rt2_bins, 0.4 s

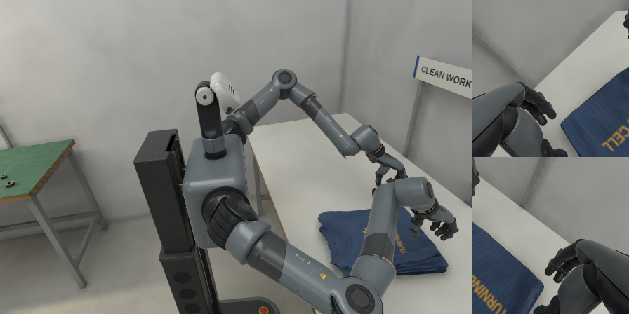R 651 -111 973, -2 6 -100, 99 12 -1, 46, tips 16 15 124, 26 78 124, 6 78 125, -15 78 121. L 654 120 975, -3 -5 -100, -99 12 2, 46, tips 17 -15 123, 26 -78 125, 6 -78 124, -15 -78 121. Base. Camera 128 -712 1655, -3 86 -51, 99 -3 -11

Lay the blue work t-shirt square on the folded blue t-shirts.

0 88 102 136 125 120 128 132 128 128 128 128 128 128 128 128 128 128 128 128 88 154 136 131 120 130 131 128 128 128 128 128 128 128 128 128 128 128 128 128 128 128
